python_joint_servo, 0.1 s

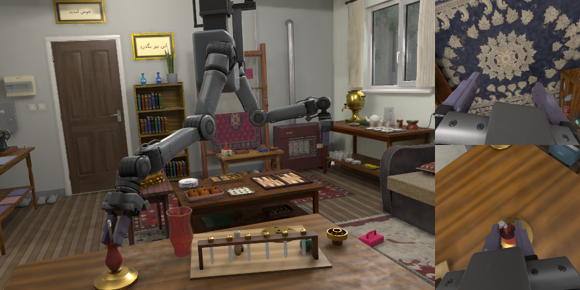R joints -11 31 120 52 -10 -42 -9, -187 -909 964, -11 -67 -73, -99 15 0, 26. L joints 18 -4 6 87 -22 -106 17, 525 228 995, 0 0 -100, 0 -100 0, 94. Torso joints 612. Base. Camera 216 -1709 1340, -14 98 -17, 99 13 -6
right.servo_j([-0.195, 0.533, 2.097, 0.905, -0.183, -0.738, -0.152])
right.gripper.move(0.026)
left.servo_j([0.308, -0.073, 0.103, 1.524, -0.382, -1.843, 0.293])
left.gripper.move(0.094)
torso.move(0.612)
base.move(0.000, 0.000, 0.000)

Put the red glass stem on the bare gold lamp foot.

right.servo_j([-0.199, 0.536, 2.097, 0.881, -0.181, -0.719, -0.154])
right.gripper.move(0.018)
